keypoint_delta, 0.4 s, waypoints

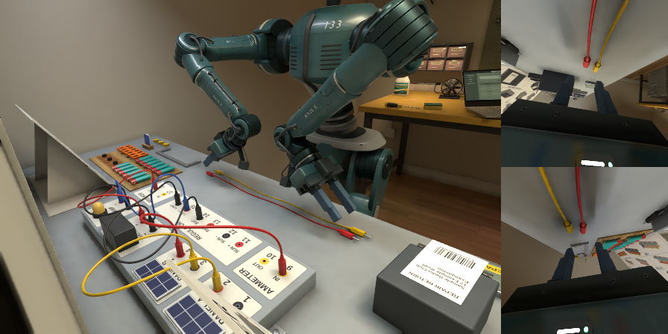R -149 339 882, -60 63 49, -63 0 -78, 40. L 174 341 532, 46 65 -61, 80 0 60, 40. Base. Camera 397, -3 39 92, 100 7 0

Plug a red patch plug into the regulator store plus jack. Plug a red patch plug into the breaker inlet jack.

R485518494505501497523500534 L501518494484499487516499511
